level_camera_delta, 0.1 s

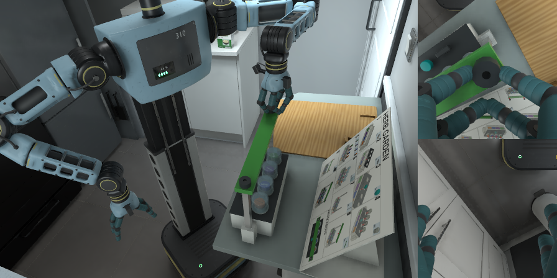R -357 767 558, 0 100 0, 81 0 59, 112, tips 19 -66 131, 19 66 131, -19 66 131, -19 -66 131. L 141 509 747, 0 100 0, 81 0 58, 22, tips 19 18 130, 19 -20 131, -19 -5 125, -19 5 125. Base. Camera 761, -9 62 78, 99 14 0

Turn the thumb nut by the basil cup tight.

R500500500i500500500m500500500 L490499497500564500485t500466480i500549463m500531474r500469474 B500500500
